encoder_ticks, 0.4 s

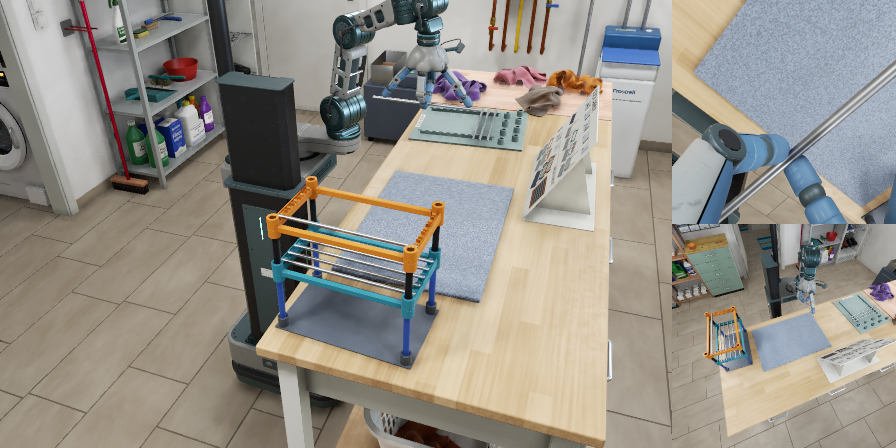R joints 85 27 5 70 1 105 69, -44 -467 1199, 0 0 -100, -100 2 0, 2, tips 0 -8 156, 117 0 144, 0 13 156, -117 0 144. Torso joints 580. Base. Camera -1540 -884 1812, 76 36 -55, 40 -91 -4
3011,2355,2100,2846,2054,3245,2830,2,0,-8,156,117,0,144,0,13,156,-117,0,144,580,0,0,2048

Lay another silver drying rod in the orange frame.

3029,2358,2121,2806,2054,3264,2844,0,0,3,150,111,0,148,0,-9,142,-111,0,148,580,0,0,2048
